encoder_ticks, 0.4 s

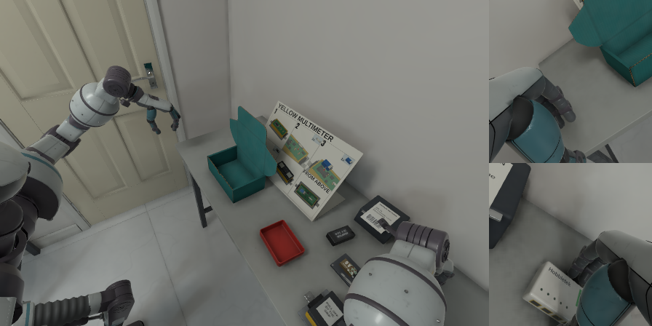R joints 116 37 -73 56 49 -71 32, 1025 -431 824, -9 -19 -98, 96 -27 -4, 78, tips 21 9 153, 30 107 155, 6 108 154. L joints 33 67 35 131 72 -95 26, 546 476 964, 0 0 -100, -100 0 0, 47, tips 22 -24 153, 30 -91 155, 6 -91 154. Torso joints 277. Base. Camera 461 -401 1516, 35 64 -68, 88 -47 1
3368,2470,1223,2683,2601,1239,2415,78,21,9,153,30,107,155,6,108,154,2422,2813,2441,3537,2864,966,2345,47,22,-24,153,30,-91,155,6,-91,154,277,0,0,2048

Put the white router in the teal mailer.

3367,2469,1222,2682,2602,1240,2415,71,22,14,153,29,103,155,6,103,154,2422,2814,2440,3537,2864,966,2345,47,22,-24,153,30,-91,155,6,-91,154,277,0,0,2048
